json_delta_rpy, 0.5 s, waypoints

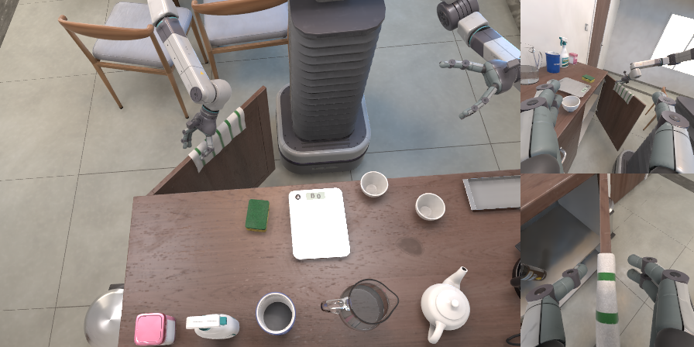R 462 -530 803, 47 -47 -74, -70 -71 0, 57, tips 0 -38 145, 12 37 146, -12 37 146. L 500 250 1098, 20 -98 -8, -96 -21 20, 126, tips 0 75 145, 12 -74 147, -12 -74 147. Camera 1113 -227 1971, -42 -6 -91, 4 100 -8

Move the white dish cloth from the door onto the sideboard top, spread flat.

{"right": {"position": {"x": 2.4, "y": -1.3, "z": -28.2}, "rotation": {"roll": 0.0, "pitch": -0.2, "yaw": 0.1}, "grip": 0.46, "thumb": {"thumb_x": 0.0, "thumb_y": -0.6, "thumb_z": -0.4}, "index": {"index_x": 0.0, "index_y": 0.9, "index_z": 0.0}, "middle": {"middle_x": 0.0, "middle_y": 0.9, "middle_z": 0.0}}, "left": {"position": {"x": -0.2, "y": 0.3, "z": 0.2}}}
